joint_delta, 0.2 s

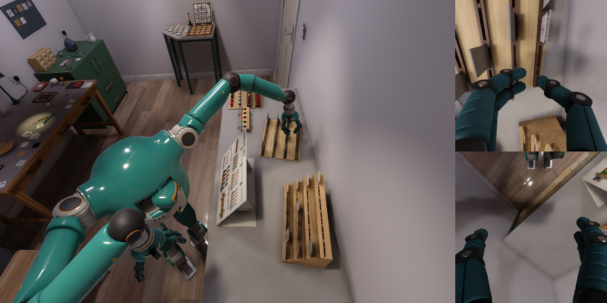R joints 104 57 -50 112 115 -110 -5, 352 -119 366, 0 0 -100, 0 100 0, 126, tips 0 -75 146, 12 74 147, -12 74 147. L joints 36 116 -73 70 -41 51 -17, 262 771 142, 18 10 -98, 85 48 21, 15, tips 0 17 145, 12 -15 147, -12 -15 146. Torso joints 477. Base. Camera 664 -84 1041, -49 43 -76, 73 68 -8

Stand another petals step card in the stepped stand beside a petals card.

L482485431434612495373501t500499500i500500500m500500500
